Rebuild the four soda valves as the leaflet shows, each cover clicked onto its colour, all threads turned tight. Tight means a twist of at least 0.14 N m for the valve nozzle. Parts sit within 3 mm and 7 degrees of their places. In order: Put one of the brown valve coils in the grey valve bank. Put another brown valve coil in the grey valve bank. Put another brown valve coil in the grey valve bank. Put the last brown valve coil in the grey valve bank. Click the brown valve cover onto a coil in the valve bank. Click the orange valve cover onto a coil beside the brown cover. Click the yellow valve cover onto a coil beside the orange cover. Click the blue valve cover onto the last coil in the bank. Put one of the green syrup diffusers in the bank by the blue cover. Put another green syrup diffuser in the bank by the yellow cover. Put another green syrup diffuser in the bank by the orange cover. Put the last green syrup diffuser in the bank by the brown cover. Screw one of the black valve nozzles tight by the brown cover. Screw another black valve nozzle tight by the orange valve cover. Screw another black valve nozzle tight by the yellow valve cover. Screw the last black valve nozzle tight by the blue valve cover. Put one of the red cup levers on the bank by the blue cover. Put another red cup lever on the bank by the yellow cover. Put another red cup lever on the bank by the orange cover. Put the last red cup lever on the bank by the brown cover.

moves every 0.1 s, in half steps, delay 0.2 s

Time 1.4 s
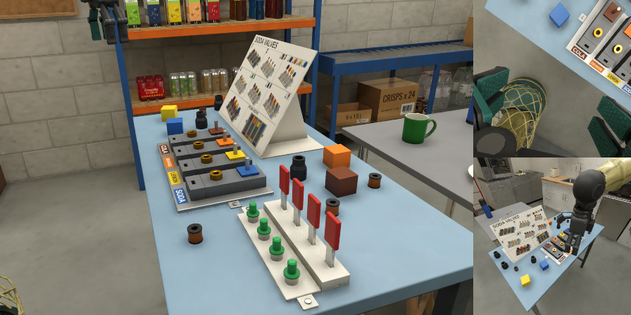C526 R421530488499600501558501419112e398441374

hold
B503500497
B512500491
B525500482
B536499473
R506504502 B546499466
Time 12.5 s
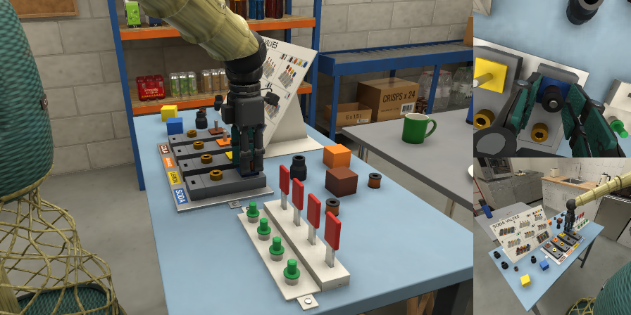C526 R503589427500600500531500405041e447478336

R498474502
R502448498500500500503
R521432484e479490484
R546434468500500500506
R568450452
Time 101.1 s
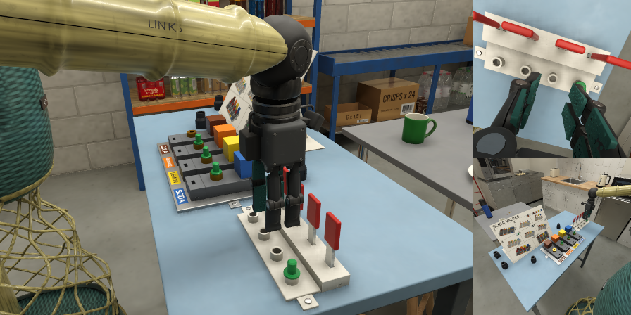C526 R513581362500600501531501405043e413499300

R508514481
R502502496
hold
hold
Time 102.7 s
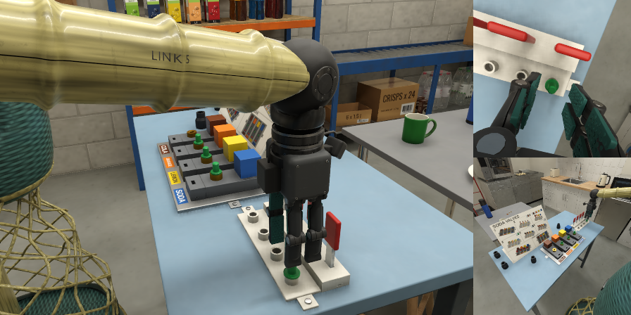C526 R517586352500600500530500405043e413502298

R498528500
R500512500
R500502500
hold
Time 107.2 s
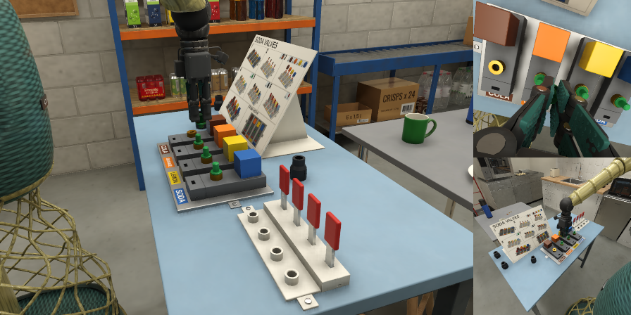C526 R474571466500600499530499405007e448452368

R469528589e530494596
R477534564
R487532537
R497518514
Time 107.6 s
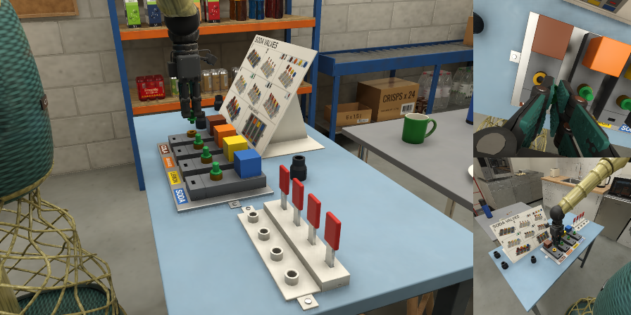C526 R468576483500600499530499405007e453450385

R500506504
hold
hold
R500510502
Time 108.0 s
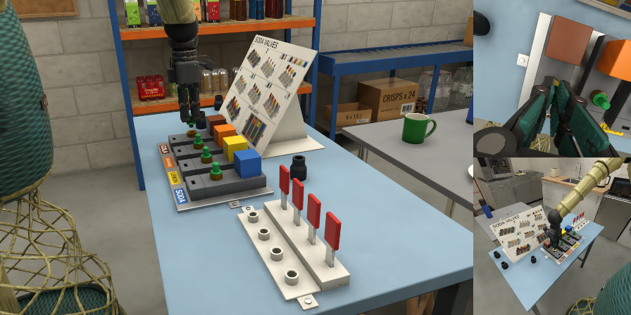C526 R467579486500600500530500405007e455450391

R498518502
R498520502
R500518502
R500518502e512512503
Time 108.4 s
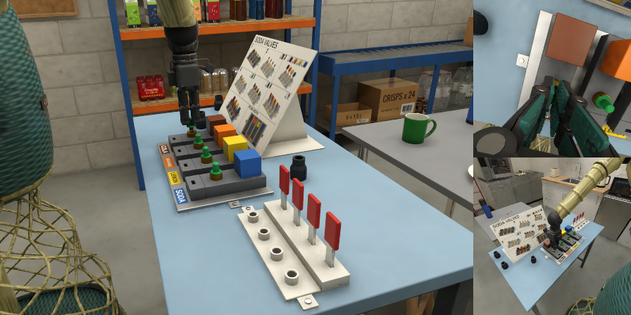C526 R467583487500600500530500405007e456451393

R500520500e512514503
R500516500e506508502
Re502502500
hold
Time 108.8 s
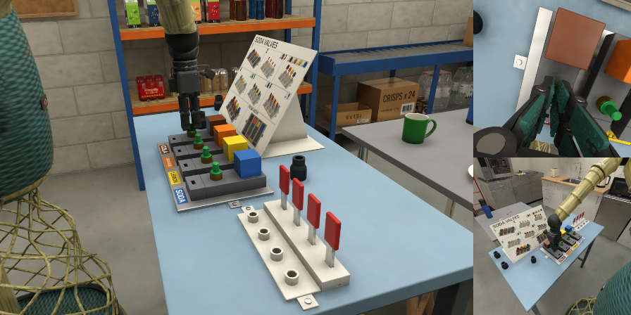C526 R467586487500600500530500405008e458453394

hold
R500504502500500500518
hold
hold
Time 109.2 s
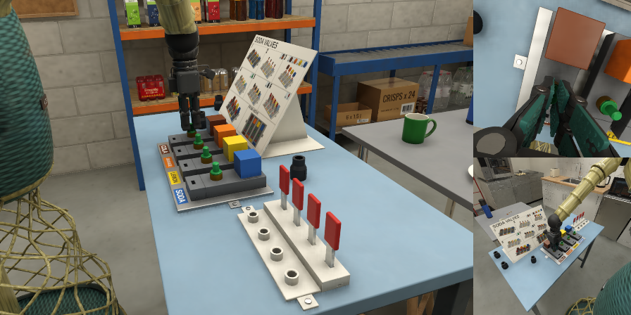C526 R467586487500600500530500405008e458453394

R500500500
hold
hold
hold
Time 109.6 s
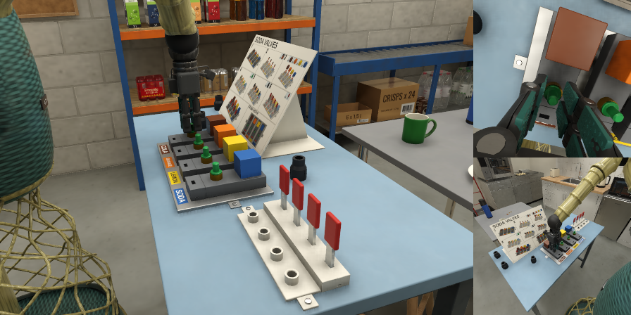C526 R467586487500600500530500405026e458453394

hold
hold
R500500500
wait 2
R500476500500494500500
R499452508500482500508
R501450534500448500500e507510489
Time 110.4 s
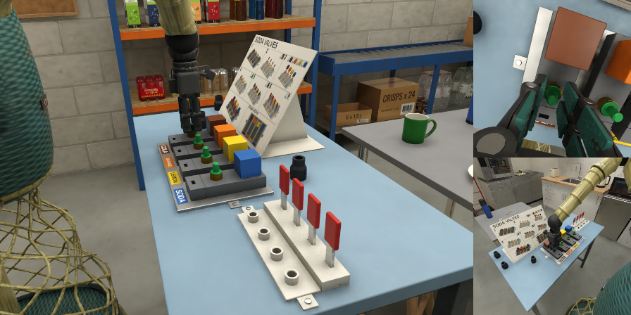C526 R467586487500600500531500405026e458453394

R501464560500414500515e529534512
R504482572498398502500e540546527
R504492572498394502507e543550535
R502498568500396500500e541550537
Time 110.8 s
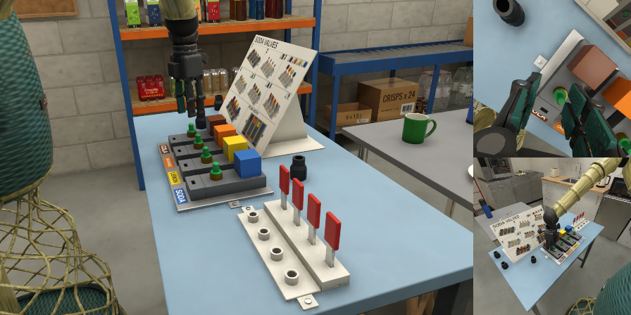C526 R467576497500600500577500436041e462458395

R501502566502396500505e539550537
R501506566502396500500e537552541
R501510566500396500500e536554545
R504514568500396500500e534556549
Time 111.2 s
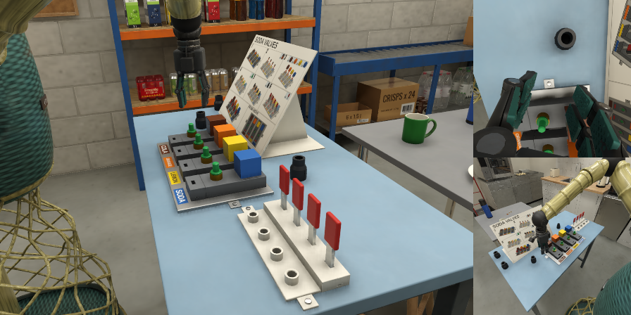C526 R468576512500600500599500510054e470469403

R502520568500400500500e530556554
R502528554502418500500
R501530536502440500500
R499518516502468500500
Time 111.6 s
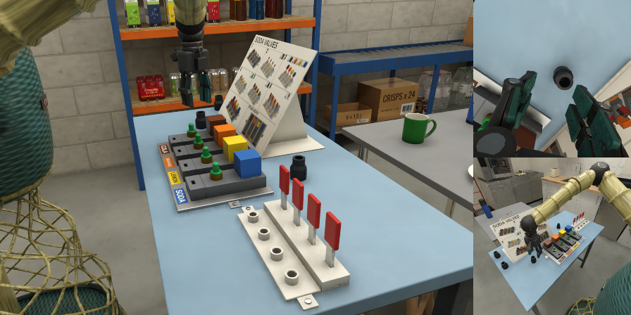C526 R468580525500600499572501569054e475478412

R498506504
hold
hold
R506516500
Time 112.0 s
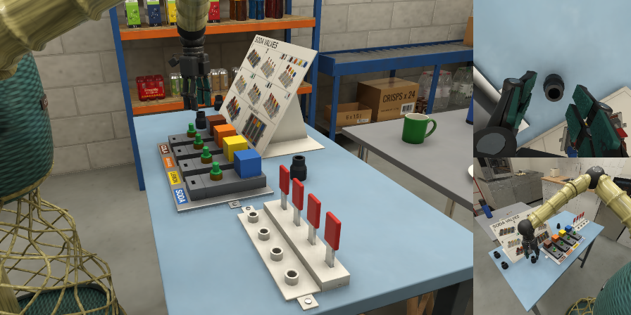C526 R468583528500600500557500582054e477483417

R510530501e508522505
R508538501e511526507
R502534502e509520507
R498520502
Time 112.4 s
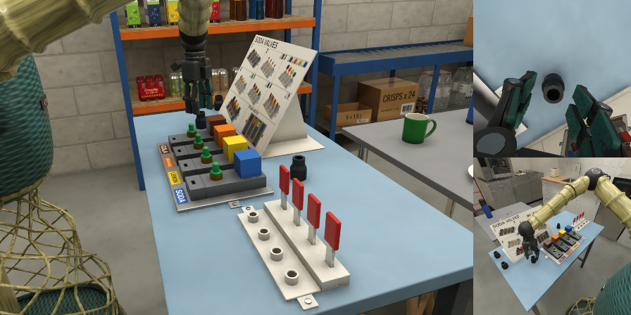C526 R470589528500600500557500582054e479486417

hold
hold
R500500498500500500460
R500500500500500500460
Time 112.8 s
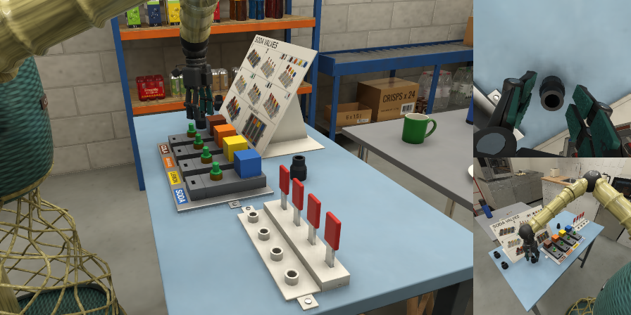C526 R470591528500600500557500582054e479487418

R500498500500500500460
R500498500500500500465
hold
hold
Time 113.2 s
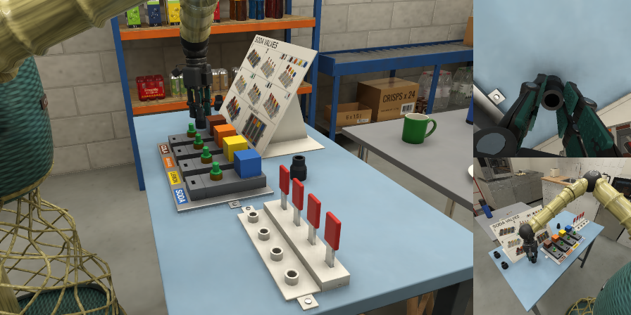C526 R470591528500600500557500582025e479487418

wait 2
R500478496500488500500
R499456486500472500500
R495444466500444500500e496490450
R494444446500420500500e496498432
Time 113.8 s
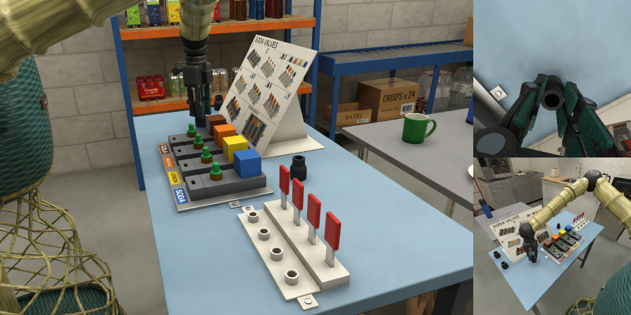C526 R470587527500600500548500588025e479485415

R497452438498408500500e498506422
R497458436498406500500e498510424
R495464436498406500500e496514426
R495466436498404500500e494514426
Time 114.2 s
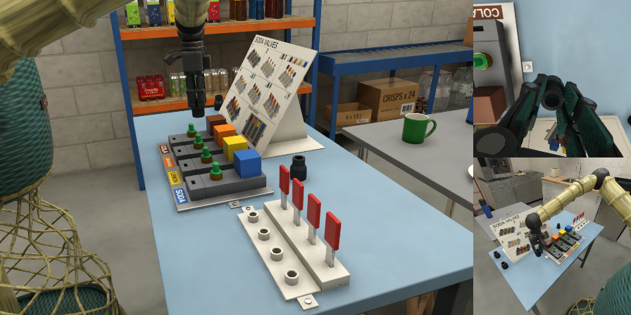C526 R469576514500600500485500599025e478486399

R495472434498404500500e492518426
R494474432498406500500e490518425
R494480428498408500500e487522421
R494486428498412500500e485526421
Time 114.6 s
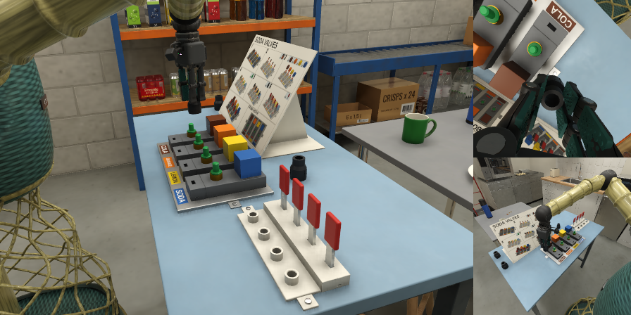C526 R468569499500600500423500564025e477490382

R495502444498432500500
R497514464498456500500
R499512486498478500500
hold
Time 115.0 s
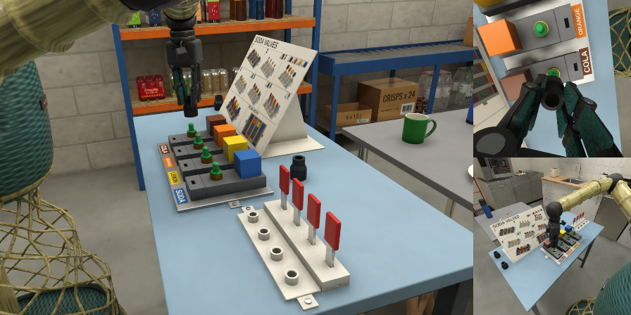C526 R467569488501600500402500521025e475494370

hold
R498514500
R496530498
R496536498e508522499
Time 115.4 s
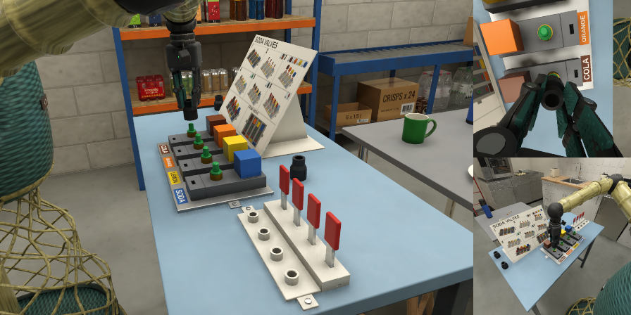C526 R467571486501600500401501515025e474495369

R498532500
R500528500
R500524502
R500522502
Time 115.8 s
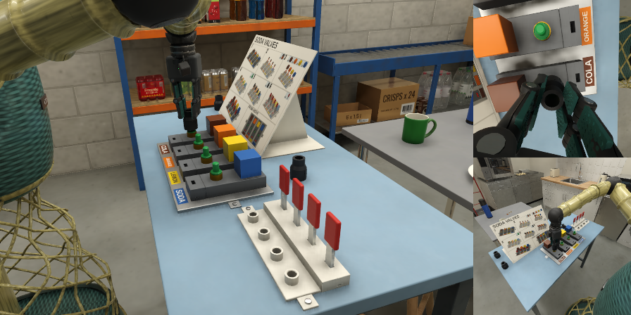C526 R466578486500600500401500515025e476499369

R500520500500506500500
R500512500502544500500e500504500
R498506500502584500500e498494500
R498506500500600502500
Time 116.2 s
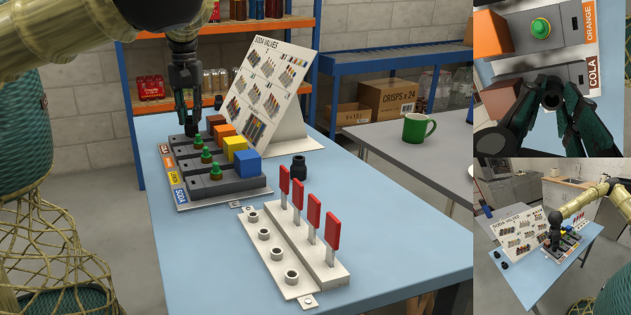C526 R467581486501600500404501528025e476500370

R498506500500604502500e496484504
R498506500502606500500e496490502
R498506500502606500500
R498506500502604500500e496486502
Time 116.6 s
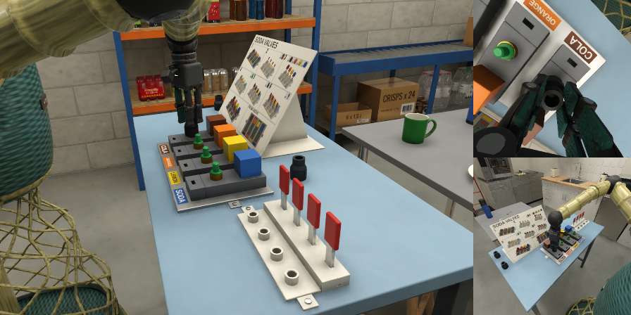C526 R467581486500600500442501582025e476497370

R498506500502604500500
R498506500502606500500e494482502
R498504500502606500500
R498504500502606500500e494482502
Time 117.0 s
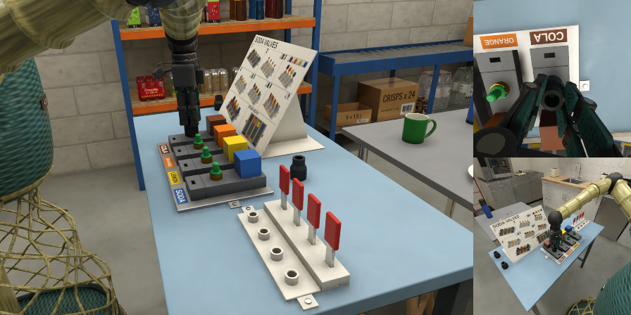C526 R467582486500600499527500596025e474492372

R498504498502604500500
R498504498502604500500e492478505
R498504498502606500500e493478507
R498504498500606500500e493478509
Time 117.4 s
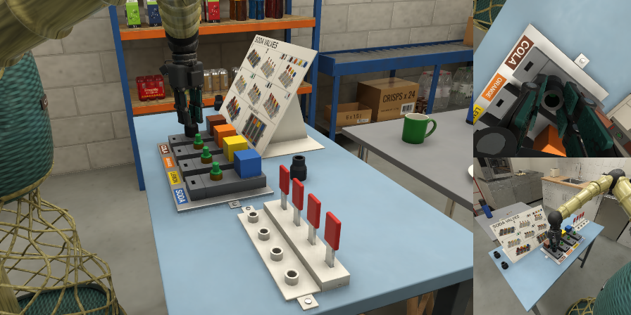C526 R467582486500600500587500550025e473487373

R498504498500606500500e491474511
R496504498500606500500e491474511
R496504498500604500500e491472513
R496502498500604500500e489470513
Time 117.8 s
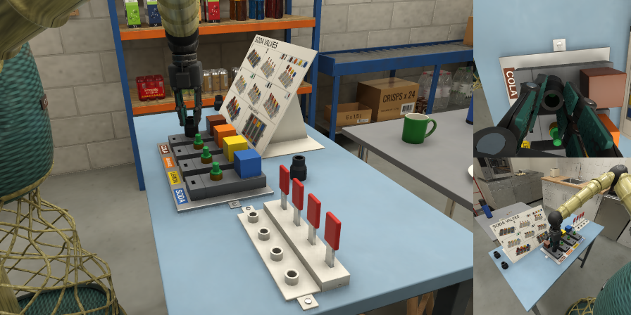C526 R467582486500600500598500482025e471483374

R496502498500606500500e487468515
R496502498500606500500e487468515
R496502498500604500500e487468517
R496502498500604500500e485466517
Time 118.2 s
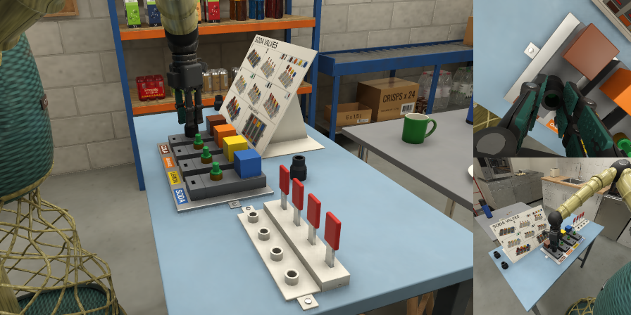C526 R467582486500600500549500413025e468474378

R496502498500606500500e484464519
R496502498500606500500
R496502498500606500500e482460524
R496502498500604500500
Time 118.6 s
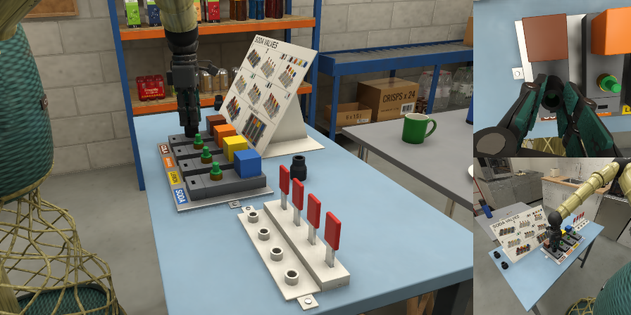C526 R467582486500600500472500404025e465466382

R496502498500604500500e478458526
R496502498500604500500e476458528
R496502498500602500500
R494502498500582500500e460438551
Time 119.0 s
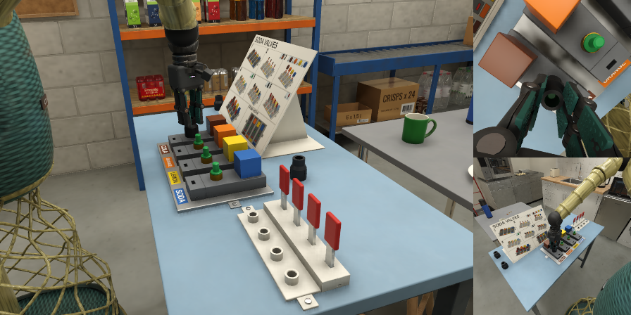C526 R467582486500600500413500451025e460457387

R494502498498560500500e446422573
R494502498498548500500
R494502498498544500500
R494504498496544500500
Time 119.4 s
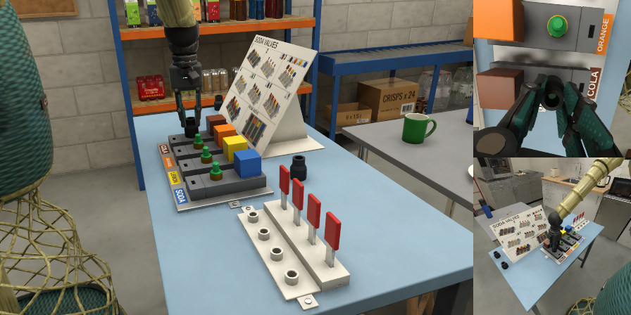C526 R467582486500600501400500495025e453446396

R494504497496546500500
R494504497496536500500
hold
hold
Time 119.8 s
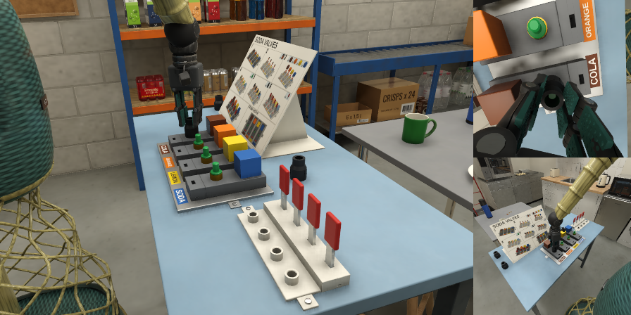C526 R467582487500600501403500524026e435430419

R494502497498504500515
hold
hold
R500500500
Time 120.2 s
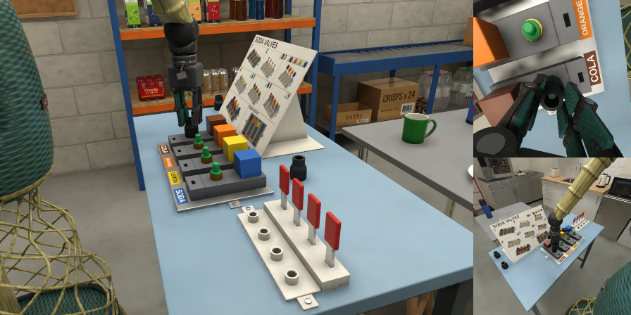C526 R466582486501600500404501529041e431427425

hold
hold
hold
R500476500500498500500e483488491
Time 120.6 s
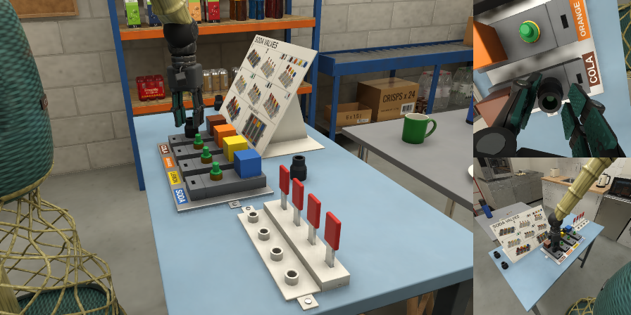C526 R466582486500600500405501530041e431427425

R501454508500490500500e465476493
R497452542500462500500e466480523
R497466581500432502504e487498541
R498482600500412502500e526522528
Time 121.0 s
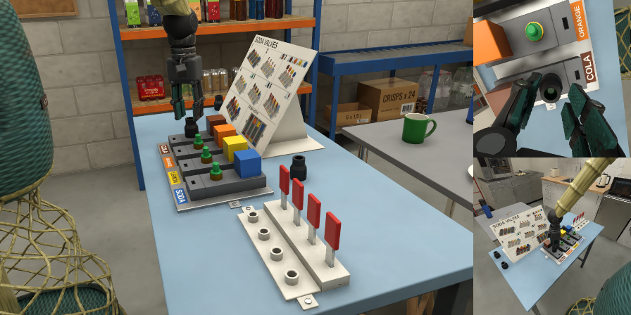C526 R466576488501600500403501523041e427425424

R500492602500404502500e557540511
R502496596500400500500e571550508
R502500596502400500504e575558510
R502502596502400502500e573562512
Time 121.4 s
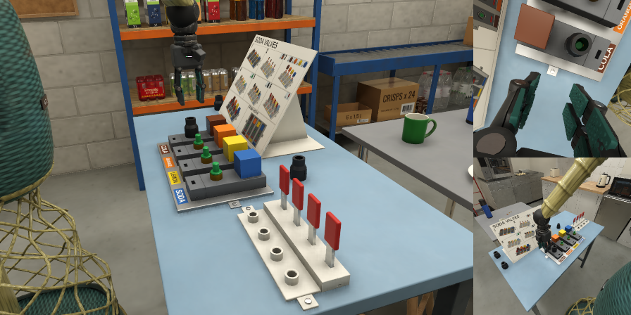C526 R466572509500600499410500457045e431428431

R502504592502400502500e570566518
R503504590502400500500e566570523
R505504588502400500504e563572529
R505506588500400500500e557574535
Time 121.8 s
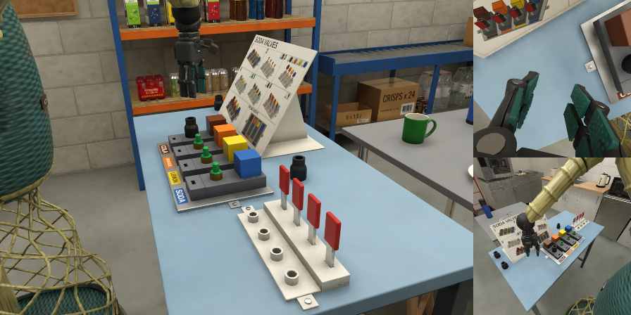C526 R466572532500600500473500404049e450446436

R507508590502400500500e552576542
R510512592502400500500e546580546
R512512591502400500500e538580553
R516516593500400500500e533584559
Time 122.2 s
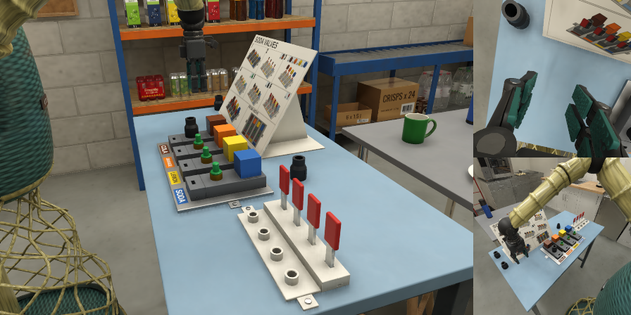C526 R468574551500600500547500412053e462462445

R524520594502402500500e527586564
R535528585502410500500e521584560
R546532566502420500500e518578551
R543528535502442500500e516558525
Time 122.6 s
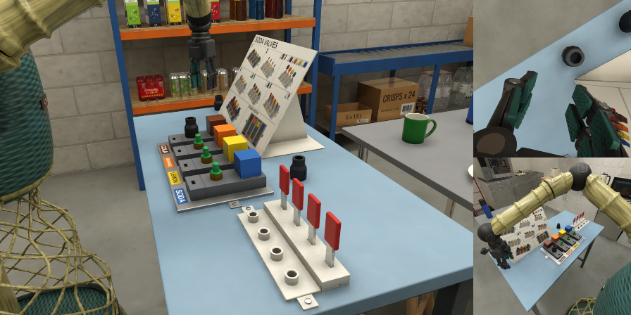C526 R472578569499600500591500459053e467477455

R535520509502464498500e512534503
R520510496502482498500
hold
hold
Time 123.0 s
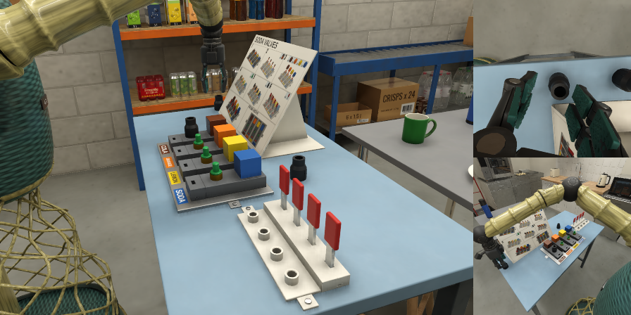C526 R481583576500600500600500497053e470491462

hold
R508514499
R516528501
R512538503
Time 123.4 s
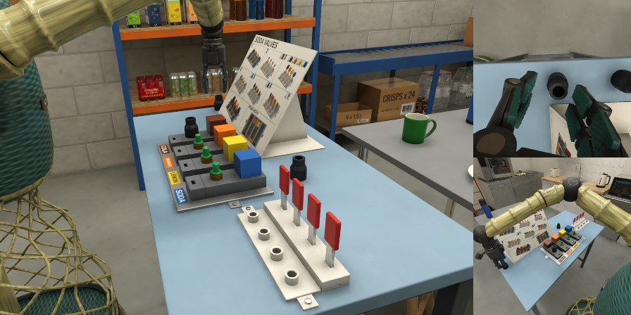C526 R481584576500600500600500497053e471491462

R504534502
R498520500
hold
hold
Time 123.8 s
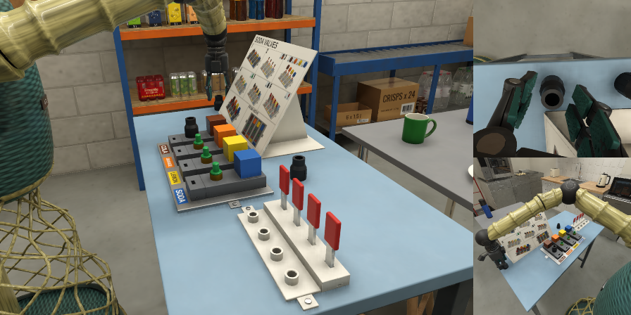C526 R483591576500600500600500497053e471494463

R500500500500500500460
R500500500500500500460
R500500500500500500460
R500500500500500500468
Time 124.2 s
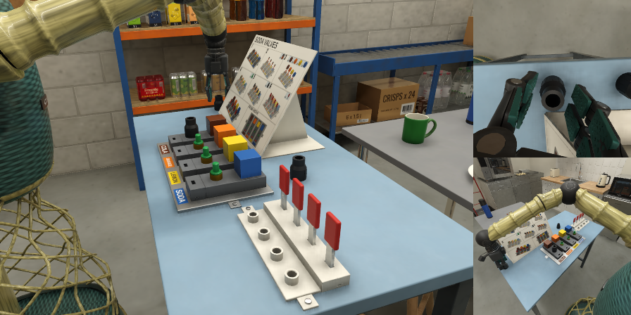C526 R483591576500600500600500497043e471494463

hold
hold
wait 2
R490478503500492500500e500494496
R480454500500482500500e497480490
